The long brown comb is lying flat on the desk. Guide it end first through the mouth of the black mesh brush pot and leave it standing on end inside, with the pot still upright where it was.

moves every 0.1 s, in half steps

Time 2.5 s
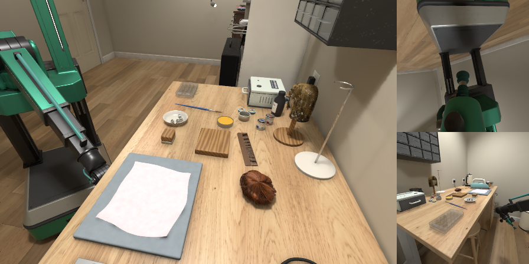C535 R384672408437559550438500422040e397630397

hold
R500486500497500496500
R498464500493500491500
R502440498487500484500
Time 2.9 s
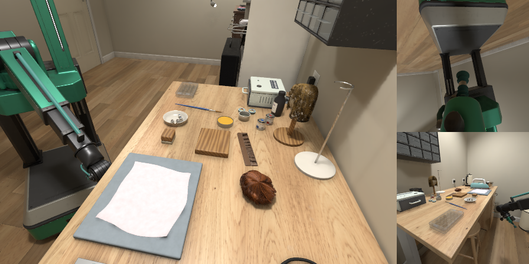C535 R384667408440564548438500422040e396626398

R507424495482500478500
R513414492479500473500
R520408487477500471500
R528408483477500471500
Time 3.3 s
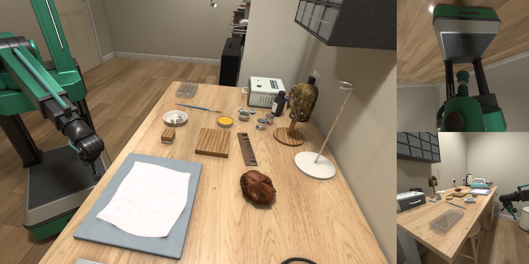C535 R387648405455582536438500422040e391603402

R531412481477498471500
R535416480479496471500
R539418480479496471500
R543418479479496469500
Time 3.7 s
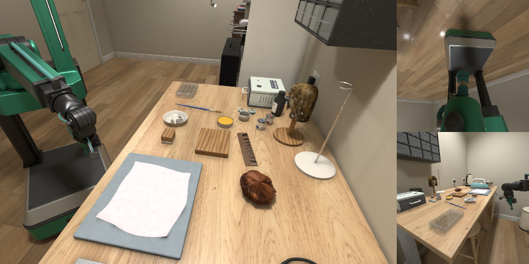C535 R395629401474594520440501420040e389581405

R546422481479496471500
R549422480479496471500
R551426478479496469500
R553430479479494469500
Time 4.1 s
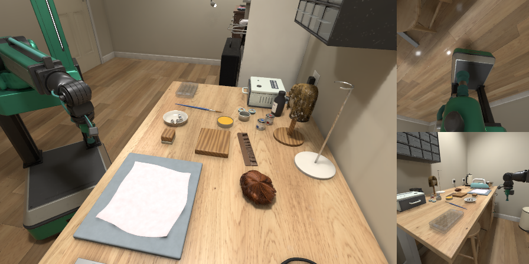C535 R406612396496600504443501418040e388564408

R558428481477492471500
R560432482479492471500
R562434482479492471500
R564438484479492471500
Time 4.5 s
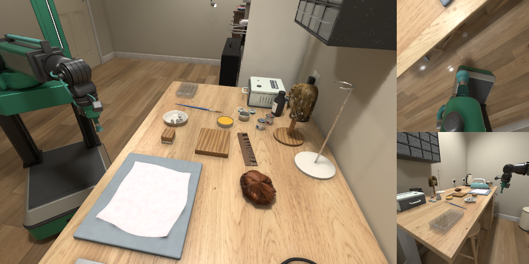C535 R420597392518598488448499415040e390553411

R571440487479492469500
R571442489481492469500
R573446488481492471500
R577448490479490469500
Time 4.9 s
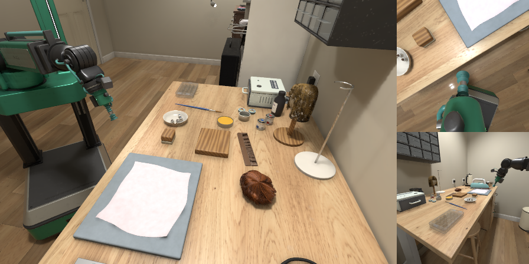C535 R436584390541588476453497412040e395545414

R578454494479490469500
R583454497481490469500
R583460499481490471500
R587462500481490469500
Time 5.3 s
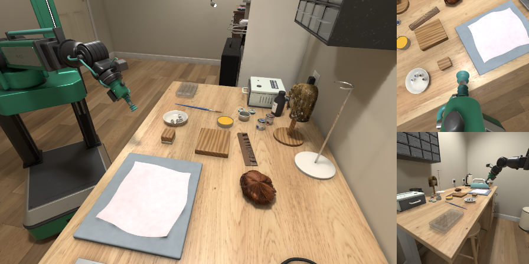C535 R454575389561572467459494409040e402543416

R590466504483490470500
R594470507486490478500
R601476510490490489500
R599482513499490504500
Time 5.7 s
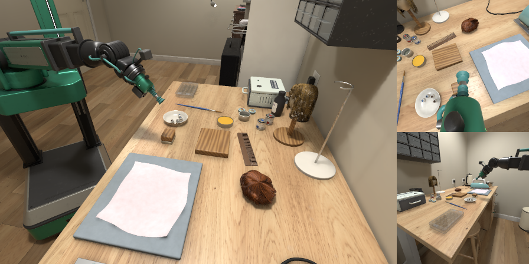C535 R476569391572561467465490407040e415543417

R600488515505488519500
R596494515511488529500
R590498518511490531500
R588504518511490533500
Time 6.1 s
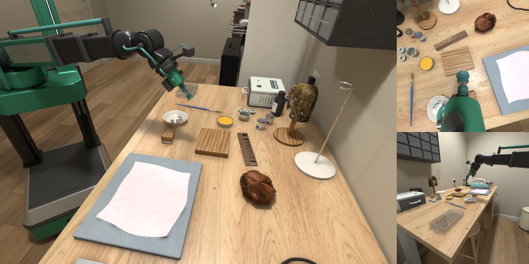C535 R497567394560577477475491404040e441535414

R586508521512490535500
R587514523512492535500
R587520525510492535500
R585526523510492535500
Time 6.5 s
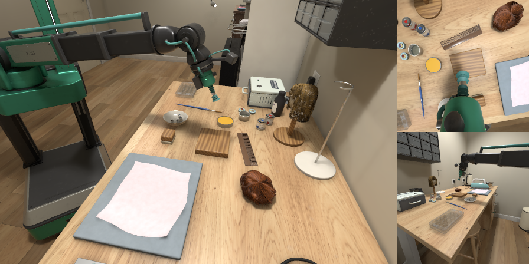C535 R516571399539591487483493402040e470531413

R580532522512492535500
R580542522512494535500
R576550520510494535500
R566556518509494533500
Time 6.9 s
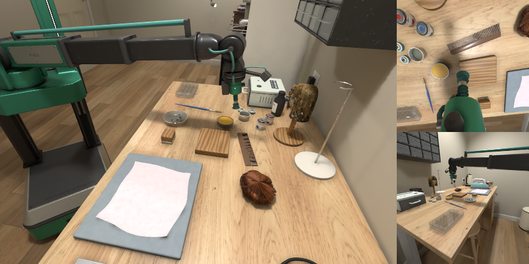C535 R533581404513599496490497401040e499535412

R551562514509496529500
R536556509505498521500
R521548505
R511530502501500504500
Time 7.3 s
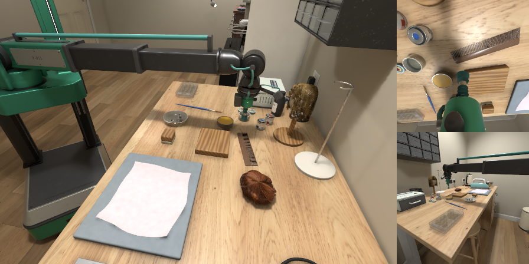C535 R540592406500600500491500400040e515545412

R502512502
R500502500
hold
R500500500500500500460
R502512500500498500500
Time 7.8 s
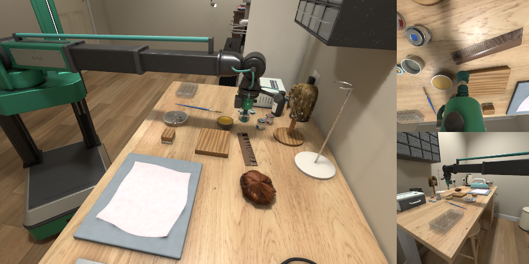C535 R540593406500600500491500400040e516546412

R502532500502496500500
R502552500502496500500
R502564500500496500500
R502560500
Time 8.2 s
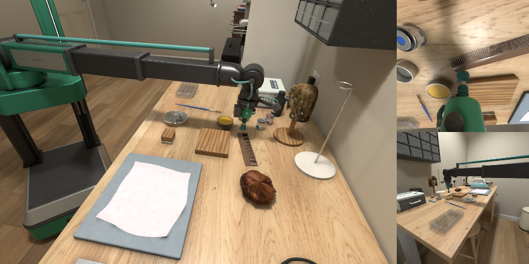C535 R541604406500600500494500400000e517556412

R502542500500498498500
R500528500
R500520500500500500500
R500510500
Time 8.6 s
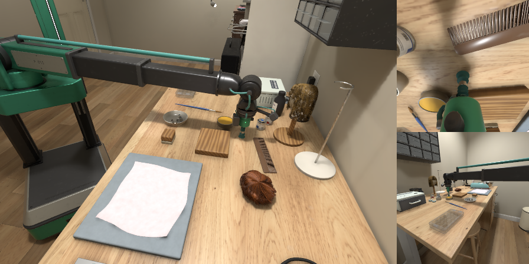C535 R541611406500600500495500400000e516562412

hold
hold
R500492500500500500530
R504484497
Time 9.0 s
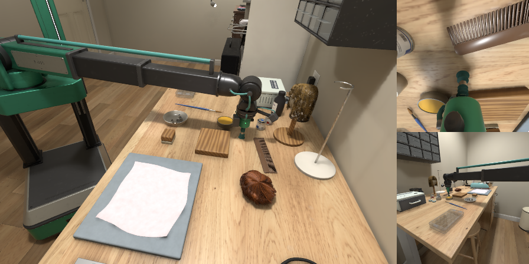C535 R541611406500600500495500400000e517563412

R513466492
R528448485500502498500
R541464477
R551484474500502502500
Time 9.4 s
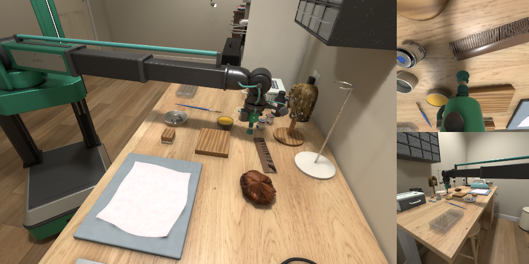C535 R548604402500600500494500400040e522556409

R545496477
R533506481500502500500
R519508489
hold
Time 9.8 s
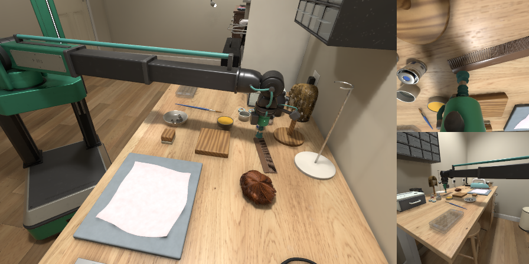C535 R554604399500600500493500400040e530556405

hold
hold
R502512500500500500460
R502524500
R502526500
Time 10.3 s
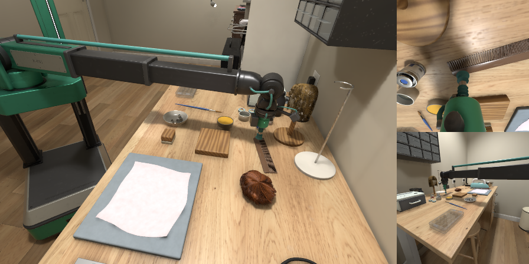C535 R554607399500600500493500400040e530559405

R502524500
R502520500
R500514500
hold
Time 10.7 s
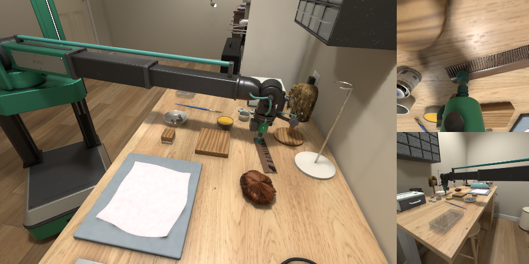C535 R555611399500600500493500400000e531562405

hold
hold
R500496500
R500484500
R500468500
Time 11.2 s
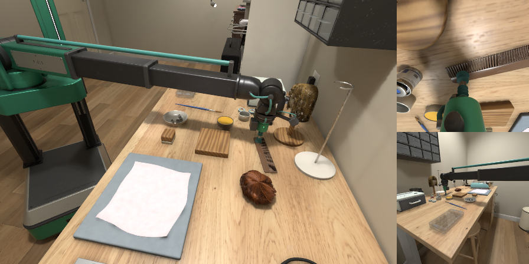C535 R555609399500600500493500400000e530561405

R498456500
R500460500
R500468500
R500482500
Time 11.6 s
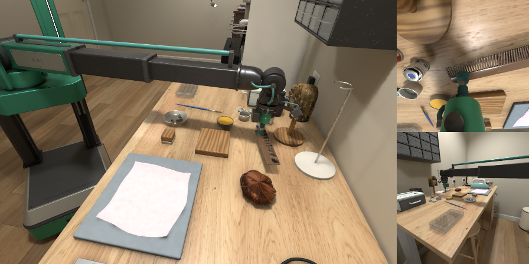C535 R554602399500600500493500400000e530553405

hold
hold
R501490504503506493500
R500478510504510489500
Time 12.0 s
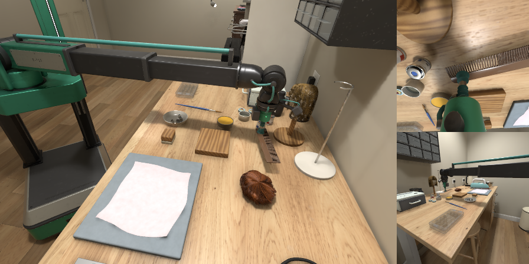C535 R555600399502600501491501400000e530552405

R495464517508516485500
R494454525511520480500
R491448532510524476500
R494446537510526474500
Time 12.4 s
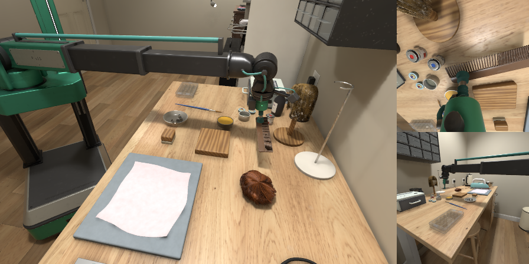C535 R554592403514599506480509402000e521544408

R500450538510526476500
R506450540512526476500
R513450541512528476500
R519448544514528475500
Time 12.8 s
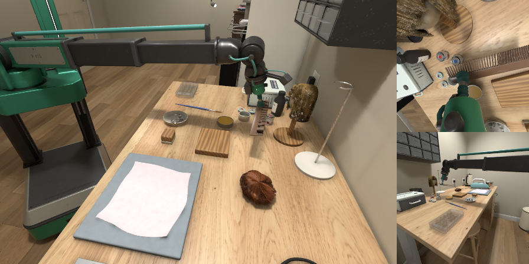C535 R554579413536593509461524411000e513537415

R528442548515526477500
R534440551515526477500
R539440553515528477500
R541440552515528477500
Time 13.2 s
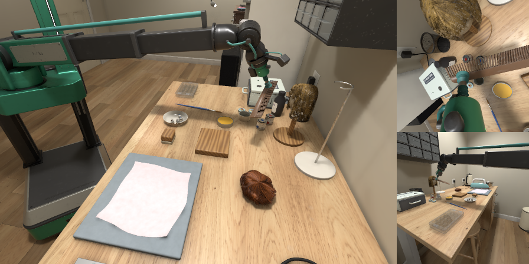C535 R562566424554584509449541424000e512529425

R542442550515526477500
R542446550514526475500
R544452550512526476500
R542458546510526474500
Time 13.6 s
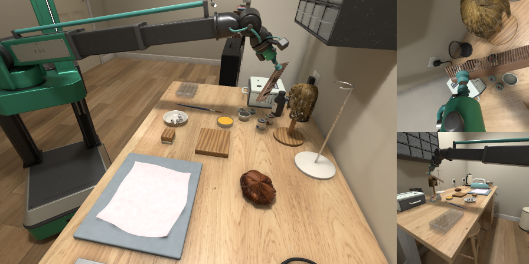C535 R571554435569572505444558440000e513524436

R541462542510524472500
R542466538511524470500
R544474534511522470500
R543480528509520468500
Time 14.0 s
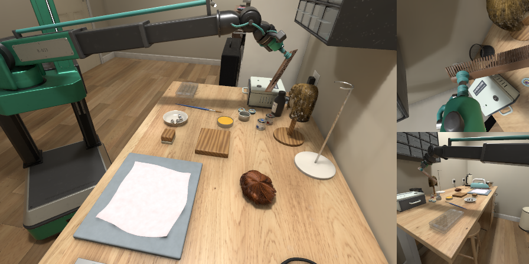C535 R580547444583556497449573455000e516524448

R546484521509518468500
R547486513511516468500
R549488504513512466500
R548490498515510467500
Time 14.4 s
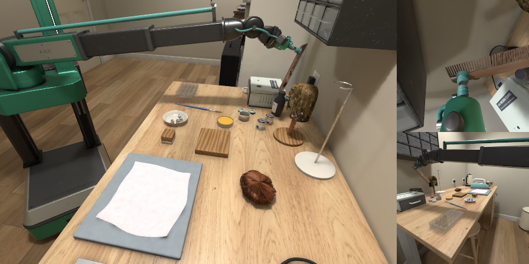C535 R591544447593534490465588468000e521530453

R549492492519508469500
R549496488524506470500
R548498484528502473500
R548500486529500477500
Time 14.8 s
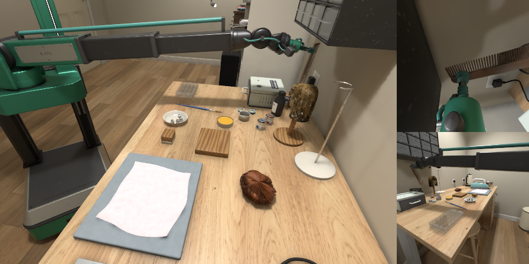C535 R602542445598514490484598485000e529538451

R545506493528500483500
R541510502527498490500
R532510507521498495500
R520508511516498497500
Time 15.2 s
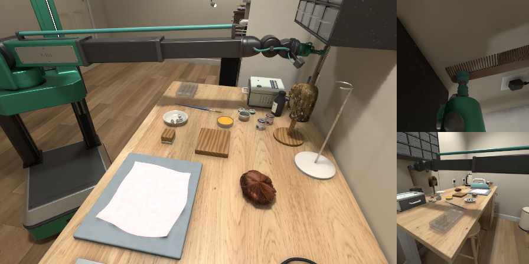C535 R610544445599507492493600504000e538542450

R509506509
hold
R500500500
hold
R500502500
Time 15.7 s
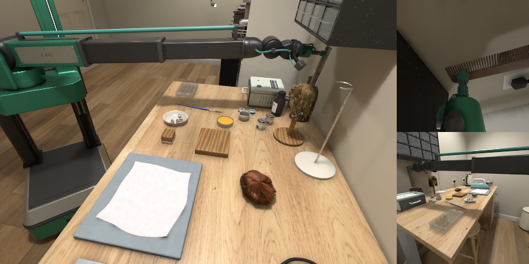C535 R612545446600507493494599508000e539543451

R502514500
R506530499500500502500
R514546500501500504500
R520554501501502508500
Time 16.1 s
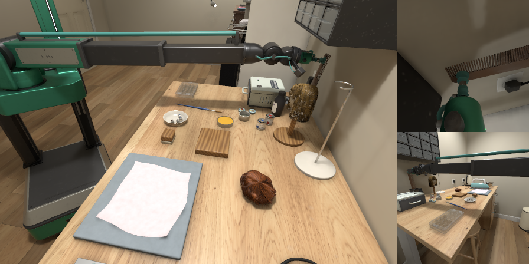C535 R614553446599509493491599508000e540548451

R522562501502502510500
R518566499500500510500
R512564498
R506556499501500504500
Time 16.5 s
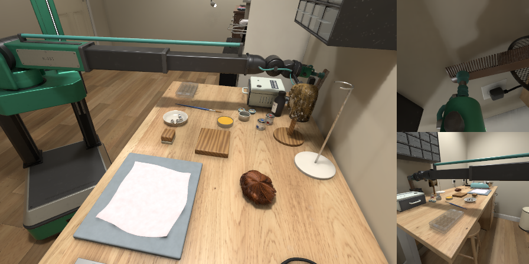C535 R617566445599515493486599508000e545558451

R502546500
R500534500
R500520500
R500512500
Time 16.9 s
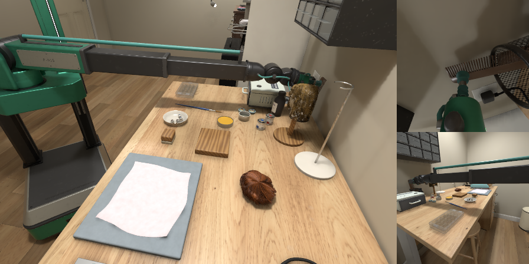C535 R618573445598516493485598509000e545565451

R500506500
hold
hold
R500502500500500500530
hold
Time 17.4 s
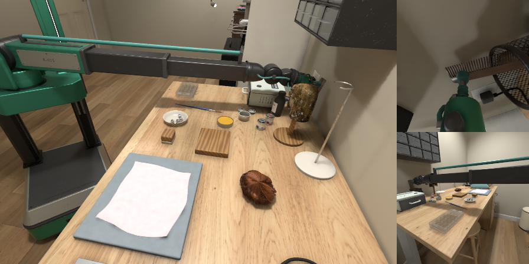C535 R617573446599516493485598509000e545565451

hold
hold
hold
hold
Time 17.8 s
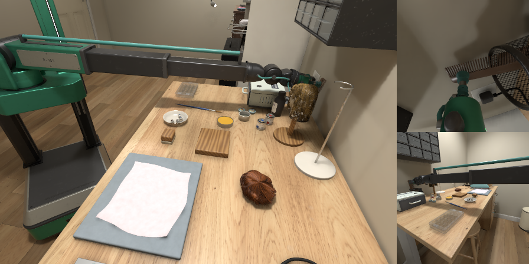C535 R618574446598516493485598509040e545566451

R496498501
R492498501
R480494501
R464492502
